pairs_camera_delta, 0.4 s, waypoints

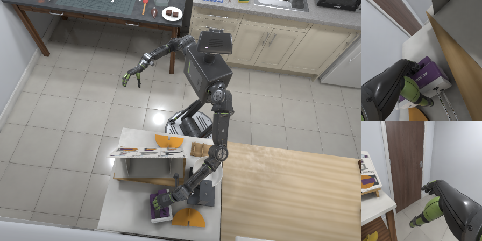R -337 -244 1589, -17 95 26, -82 1 -57, 92, tips 15 -7 124, 21 100 126, 4 100 125, -12 101 122, -28 100 104. L -97 477 1362, 0 52 86, 99 -13 7, 90, tips 15 5 124, 21 -99 125, 4 -99 125, -12 -100 122, -27 -98 106. Base. Camera 2295, 8 -45 -89

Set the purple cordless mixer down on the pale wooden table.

R: position x=+0 y=+0 z=-1 grip=-1 thumb thumb_x=+0 thumb_y=+0 thumb_z=+0 index index_x=+0 index_y=+0 index_z=+0 middle middle_x=+0 middle_y=-1 middle_z=+0 ring ring_x=+0 ring_y=+0 ring_z=+0 little little_x=+0 little_y=+0 little_z=+1 | L: position x=+0 y=+0 z=+0 grip=-6 thumb thumb_x=+0 thumb_y=-6 thumb_z=+0 index index_x=+0 index_y=+5 index_z=+0 middle middle_x=+0 middle_y=+5 middle_z=+0 ring ring_x=+0 ring_y=+5 ring_z=+0 little little_x=+0 little_y=+5 little_z=+2 | base forward=+0 left=+0 turn_left=+0.0
